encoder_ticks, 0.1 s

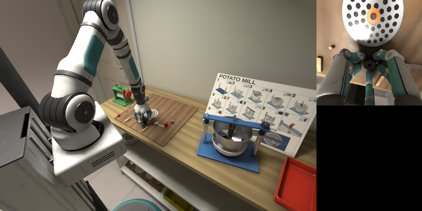R joints -35 43 119 0 17 144, 409 250 1025, 0 0 -100, -31 -95 0, 42, tips 0 -29 146, 28 -9 147, 17 24 147, -17 24 146, -28 -9 146. Torso joints 956. Base. Camera 96 -456 1650, 44 70 -56, 81 -58 -10
1644,2542,3407,2050,2242,3681,42,0,-29,146,28,-9,147,17,24,147,-17,24,146,-28,-9,146,956,0,0,2048

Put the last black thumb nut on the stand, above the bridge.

1645,2543,3406,2050,2242,3681,28,0,-21,146,20,-6,147,12,17,147,-12,17,146,-20,-7,146,956,0,0,2048
